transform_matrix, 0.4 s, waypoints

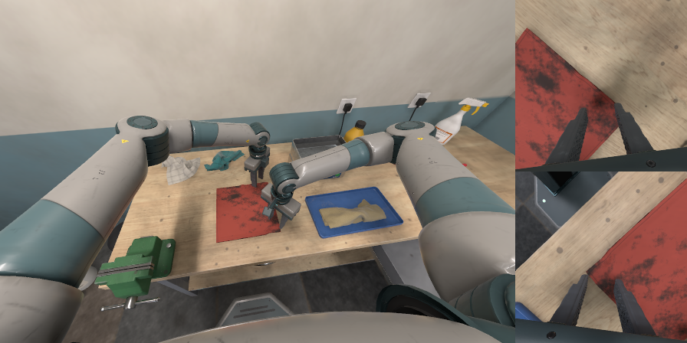R 426 -128 953, 0 0 -100, 77 64 0, 45. L 632 -83 956, 0 0 -100, 77 -64 0, 46. Base. Head -8 48. Camera 135 -13 1583, 66 -9 -75, -14 -99 0
right matrix: -0.644 0.765 -0.003 0.426 0.765 0.644 0.004 -0.128 0.005 0.001 -1.000 0.953; gripper: 0.045
left matrix: 0.635 0.773 0.002 0.632 0.773 -0.635 0.002 -0.083 0.003 0.000 -1.000 0.956; gripper: 0.046
base: 0.000 0.000 0.000
head: -0.140 0.839

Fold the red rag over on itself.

right matrix: -0.323 0.946 0.001 0.462 0.946 0.323 0.002 -0.138 0.002 0.002 -1.000 0.965
left matrix: 0.315 0.949 -0.001 0.610 0.949 -0.315 0.002 0.039 0.002 -0.001 -1.000 0.971
